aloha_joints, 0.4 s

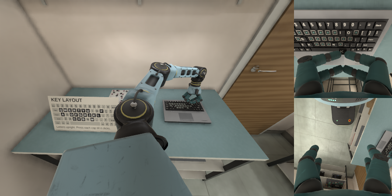R joints 144 19 -89 95 143 -101 -7, 285 -6 1236, 0 0 -100, 0 100 0, 112, tips 19 -66 131, 19 66 131, -19 66 131, -19 -66 131. L joints 87 65 -101 56 -69 85 -27, 485 494 873, -7 -27 -96, 96 -27 0, 5, tips 19 10 109, 19 -11 109, -19 -7 108, -19 7 108. Torso joints 670. Base. Head 77 42. Camera 71 83 1376, 16 72 -68, 98 -22 0
[1.527, 1.139, -1.770, 0.980, -1.198, 1.482, -0.477, 0.05, 0.019, 0.010, 0.109, 0.019, -0.011, 0.109, -0.019, -0.007, 0.108, -0.019, 0.007, 0.108, 2.508, 0.327, -1.554, 1.664, 2.499, -1.769, -0.128, 1.00, 0.019, -0.066, 0.131, 0.019, 0.066, 0.131, -0.019, 0.066, 0.131, -0.019, -0.066, 0.131, 0.670, 0.000, 0.000, 0.000, 1.350, 0.740]

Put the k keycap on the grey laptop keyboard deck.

[1.450, 1.097, -1.770, 0.917, -1.170, 1.421, -0.510, 0.00, 0.019, 0.008, 0.108, 0.019, -0.008, 0.107, -0.019, -0.006, 0.108, -0.019, 0.006, 0.108, 2.508, 0.327, -1.554, 1.664, 2.499, -1.769, -0.127, 1.00, 0.019, -0.066, 0.131, 0.019, 0.066, 0.131, -0.019, 0.066, 0.131, -0.019, -0.066, 0.131, 0.670, 0.000, 0.000, 0.000, 1.348, 0.740]
